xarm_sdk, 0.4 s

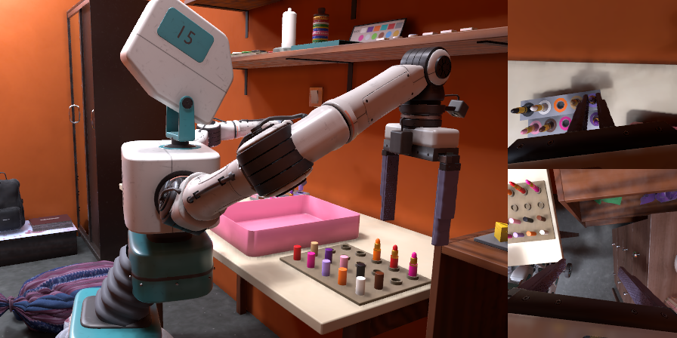R 389 -470 246, 0 0 -100, 0 -100 0, 128. L 638 551 104, 39 18 -91, 42 -91 0, 18. Base. Camera -87 -1075 463, 30 94 -17, 95 -30 2
right.set_servo_cartesian([389.2, -469.7, 245.9, -180.0, 0.0, -0.1])
right.set_gripper_position(850)
left.set_servo_cartesian([638.3, 551.2, 104.3, 180.0, -25.1, 24.8])
left.set_gripper_position(120)
base.move(0.0, 0.0, 0.0)

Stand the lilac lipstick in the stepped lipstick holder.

right.set_servo_cartesian([389.2, -469.6, 246.0, -180.0, 0.0, -0.1])
left.set_servo_cartesian([637.6, 551.0, 82.8, 180.0, -25.1, 24.8])
left.set_gripper_position(1)
base.move(-0.2, 0.1, 0.0)
